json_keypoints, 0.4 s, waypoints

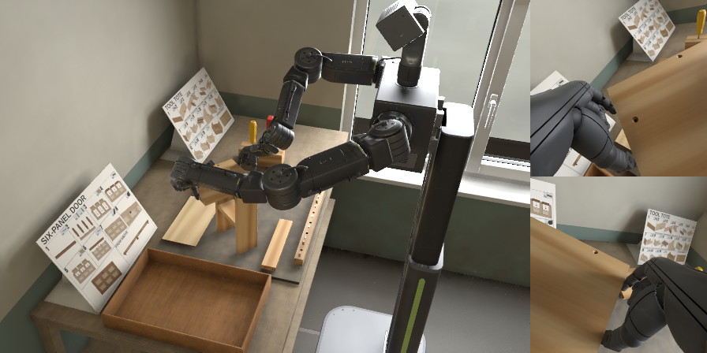R 521 83 1116, 22 25 -95, 76 -65 0, 37, tips 6 7 104, 10 77 104, 5 37 61, -9 34 54, -18 33 49. L 641 234 1115, -20 -27 -94, -79 61 0, 36, tips 7 -8 104, 10 -77 105, 5 -36 61, -8 -33 54, -18 -33 49. Base. Camera 62 1453 2134, 22 -78 -58, -96 -28 2
{"right": {"points": [495.6, 53.6, 1229.4, 499.7, 101.8, 1115.9, 543.1, 64.5, 1116.0], "thumb": [6.3, 6.9, 103.6], "index": [9.7, 76.6, 104.3], "middle": [5.4, 36.8, 61.1], "ring": [-8.5, 33.7, 54.5], "little": [-17.6, 32.9, 49.1]}, "left": {"points": [665.4, 266.8, 1228.3, 618.5, 251.3, 1115.4, 663.4, 217.1, 1115.6], "thumb": [6.9, -7.8, 104.4], "index": [9.6, -77.4, 104.6], "middle": [4.9, -36.4, 61.0], "ring": [-8.5, -33.4, 54.0], "little": [-17.6, -32.8, 48.6]}, "base": [0.0, 0.0, 0.000]}

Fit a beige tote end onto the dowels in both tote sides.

{"right": {"points": [497.8, 56.6, 1227.1, 501.9, 106.6, 1114.5, 545.0, 71.2, 1114.2], "thumb": [13.0, 5.6, 104.5], "index": [13.5, 72.6, 105.6], "middle": [5.4, 36.8, 61.0], "ring": [-8.6, 33.8, 54.5], "little": [-18.1, 32.9, 49.6]}, "left": {"points": [661.9, 259.8, 1225.1, 613.9, 245.1, 1112.6, 656.6, 210.1, 1112.6], "thumb": [12.8, -5.9, 104.6], "index": [13.1, -72.9, 105.1], "middle": [4.9, -36.3, 61.6], "ring": [-8.6, -33.5, 53.8], "little": [-17.3, -32.8, 48.5]}, "base": [0.0, 0.2, 0.000]}
